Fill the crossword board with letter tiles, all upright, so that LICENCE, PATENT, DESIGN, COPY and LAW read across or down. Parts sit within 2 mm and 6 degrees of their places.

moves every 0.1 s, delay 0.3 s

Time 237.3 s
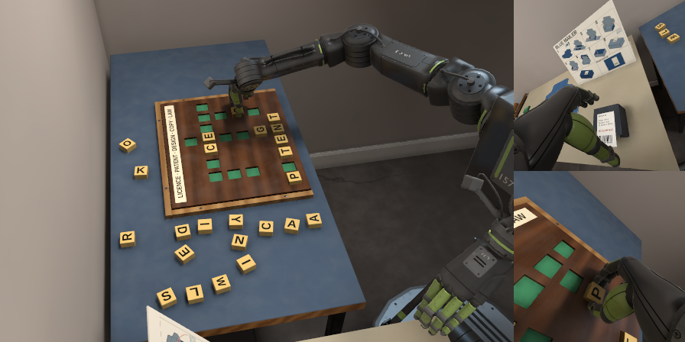C545 R487746558501600502480498598031t515525624i524571625m506570626r490543556l478542550e567680539 L582699368500600500585500553096t515512623i521394624m504394625r487393622l472396602e645657316

R502475500t500497500r500499504l501498502
R502475500t500497500m500501500l501498505
R502479501r500498507l500499504
R502483500499500500500i500501500l500499503
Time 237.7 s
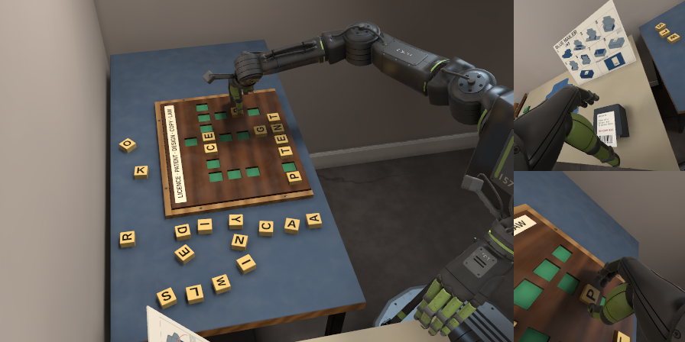C545 R487739558501600502480499598039t515521624i524575625m506575626r490543557l478541551e568678540 L582699368500600500585500553096t515512623i521394624m504394625r487393622l472396602e645657316

R502490500r500501503l500499504
Rr500500502
Rr500500502l500500503
Rr500499502
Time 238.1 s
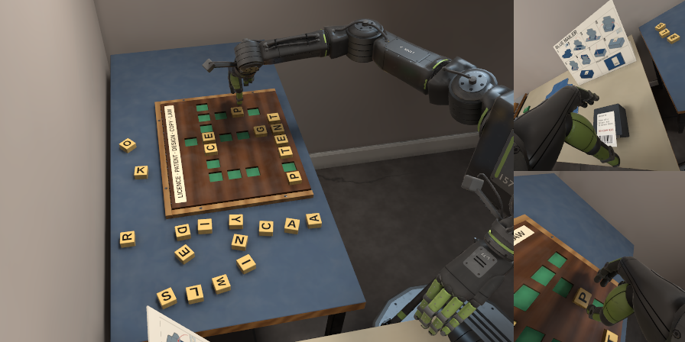C545 R487733558501600501480499598042t515519624i524575625m506575626r490541563l478539556e569677540 L582699368500600500585500553096t515512623i521394624m504394625r487393622l472396602e645657316

hold
R501498499 B499494505
B498483514
B497471525
B496461533
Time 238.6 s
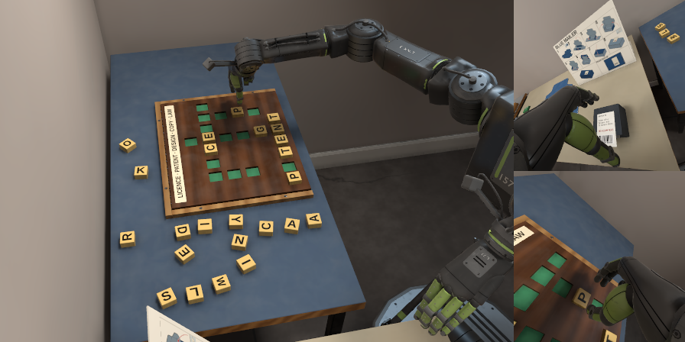C545 R487733558501600501480499598042t515519624i524576625m506575626r490541566l478539559e569677541 L582699368500600500585500553096t515512623i521394624m504394625r487393622l472396602e645657316

B496453539
B496448542
B495446545
B495449544
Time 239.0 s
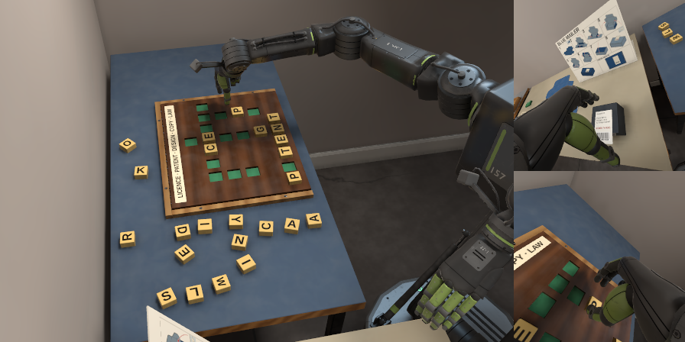C545 R472732556501600501472499596042t515519624i524576625m506575626r490541566l478539559e552677546 L582700374500600500580500560096t515512623i521394624m504394625r487393622l472396602e649656330

B496452541
B497460533
B497470525
B498480517
